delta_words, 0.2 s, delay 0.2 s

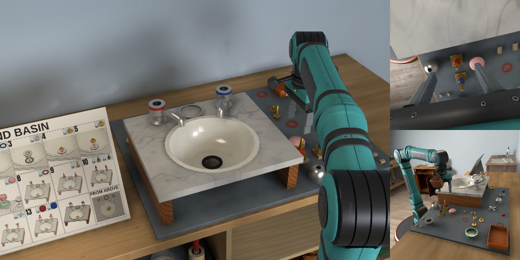R 267 765 1103, -1 100 -1, -35 0 94, 74. Camera 924, -2 58 81, 100 3 0

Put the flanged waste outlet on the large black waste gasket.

R right 115 down 26 away 21 tipright 1
